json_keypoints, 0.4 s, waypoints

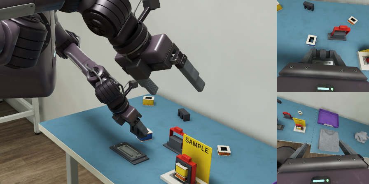R 380 -354 442, 66 18 -73, 57 -75 33, 110. L 408 184 90, 55 28 -78, 45 -89 0, 64. Base. Camera 180 -1070 709, 16 92 -35, 99 -17 3
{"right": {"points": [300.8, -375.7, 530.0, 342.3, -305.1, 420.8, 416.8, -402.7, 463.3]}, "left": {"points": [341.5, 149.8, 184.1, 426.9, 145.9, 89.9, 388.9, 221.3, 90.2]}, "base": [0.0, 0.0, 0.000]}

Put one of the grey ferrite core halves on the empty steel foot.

{"right": {"points": [300.8, -376.0, 529.7, 342.3, -305.3, 420.6, 416.8, -402.9, 463.2]}, "left": {"points": [307.8, 121.9, 150.1, 390.8, 124.8, 55.7, 355.0, 190.3, 55.8]}}
